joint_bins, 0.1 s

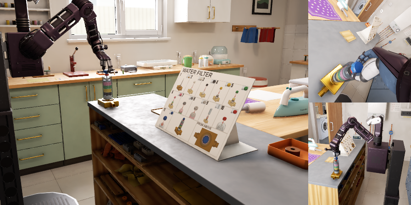R joints 133 6 -139 108 109 -78 152, 454 -96 206, 0 -1 -100, 24 -97 1, 30, tips 13 18 104, 20 60 105, 5 61 105, -9 36 47, -18 35 43. Torso joints 724. Base. Camera -122 -1652 419, 48 84 -24, 87 -50 -1

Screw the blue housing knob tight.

129 127 126 127 132 130 130 50 127 122 130 129 131 128 128 131 129 128 128 128 128 128 128 128 128 128 128
